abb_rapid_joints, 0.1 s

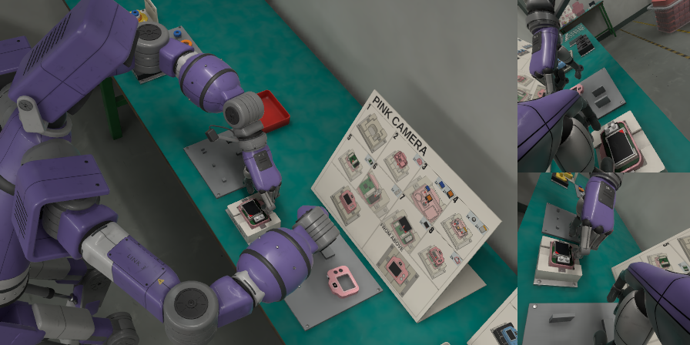R joints 104 73 -72 92 111 -62 -47, 521 -325 80, 0 1 -100, 53 85 1, 27, tips 16 18 106, 16 77 108, 6 43 74, -10 40 66. L joints 117 7 -92 80 98 -52 -16, 486 -168 65, -6 1 -100, -8 100 1, 26, tips 16 -18 107, 16 -75 108, 6 -43 74, -10 -41 65. Torso joints 343. Base. Camera -6 -1117 1437, 30 57 -76, 89 -46 0
T_ROB_R: MoveAbsJ [103.6,73.0,-72.2,91.6,111.0,-62.5,-46.7], vmax, fine, tool0;
T_ROB_R: g_MoveTo 27.5;
T_ROB_R: Set_thumb [16.0,17.6,106.3];
T_ROB_R: Set_index [16.2,76.6,107.7];
T_ROB_R: Set_middle [6.2,43.4,73.8];
T_ROB_R: Set_ring [-9.8,40.0,65.9];
T_ROB_L: MoveAbsJ [117.2,7.0,-91.6,79.9,98.0,-52.5,-15.7], vmax, fine, tool0;
T_ROB_L: g_MoveTo 26.0;
T_ROB_L: Set_thumb [16.2,-18.4,107.0];
T_ROB_L: Set_index [16.2,-75.4,107.8];
T_ROB_L: Set_middle [6.3,-43.5,73.6];
T_ROB_L: Set_ring [-10.0,-40.5,65.1];
Set_torso [342.8];
Set_base [0.0,0.0,0.0];

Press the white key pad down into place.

T_ROB_R: g_MoveTo 27.3;
T_ROB_R: Set_thumb [15.9,17.5,106.2];
T_ROB_R: Set_index [16.2,76.6,107.8];
T_ROB_R: Set_middle [5.8,43.2,73.5];
T_ROB_R: Set_ring [-9.9,40.6,65.2];
T_ROB_L: MoveAbsJ [118.9,8.0,-93.9,84.1,91.8,-49.0,-4.3], vmax, fine, tool0;
T_ROB_L: g_MoveTo 14.4;
T_ROB_L: Set_thumb [17.2,-28.3,106.0];
T_ROB_L: Set_index [17.2,-70.2,107.8];
T_ROB_L: Set_middle [6.3,-43.5,73.7];
T_ROB_L: Set_ring [-9.9,-40.5,65.7];
Set_base [-0.2,0.2,0.0];
